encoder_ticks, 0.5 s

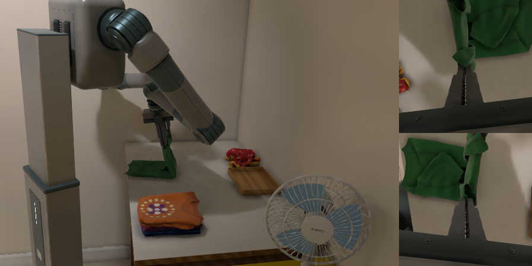R joints 39 16 -84 123 26 -105 41, 389 22 951, 26 6 -96, 76 -62 17, 3. L joints 38 35 -65 118 44 -91 -59, 485 130 951, 14 -11 -98, -77 61 -18, 4. Torso joints 938. Base. Camera -534 -1301 1539, 62 72 -32, 77 -63 5
2487,2225,1095,3449,2343,855,2512,3,2481,2450,1304,3392,2546,1014,1378,4,938,0,0,2048

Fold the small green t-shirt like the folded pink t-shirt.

2441,2180,1055,3417,2303,869,2545,5,2429,2506,1288,3427,2526,1037,1381,0,938,0,0,2048
